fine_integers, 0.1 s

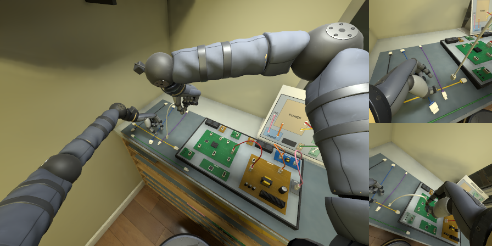R 528 -50 290, 1 -1 -100, 75 -66 1, 1, tips 15 36 124, 15 59 127, 6 45 63, -10 43 56, -22 42 51. L 638 73 63, -39 -44 -81, -75 66 0, 14, tips 15 -26 125, 15 -67 125, 6 -44 74, -10 -40 66, -22 -39 60. Base. Camera 131 -9 625, 70 -8 -71, -11 -99 0
52796,-4988,28989,28504,12981,34,91,1509,3630,12446,1542,5925,12688,636,4517,6268,-993,4304,5603,-2189,4184,5068,63836,7348,6323,10496,-23219,3397,1420,1500,-2632,12457,1513,-6728,12531,634,-4376,7419,-1009,-4003,6629,-2167,-3887,5970,0,0,0

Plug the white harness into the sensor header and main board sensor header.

52765,-4998,29010,28504,12981,40,0,1558,4653,12138,1773,4676,12262,633,4441,6353,-1039,4257,5564,-2116,4098,5146,63168,6996,6843,11109,-23614,3035,1376,1511,-2685,12442,1500,-6734,12527,645,-4399,7349,-1014,-4002,6632,-2146,-3883,6021,0,0,0
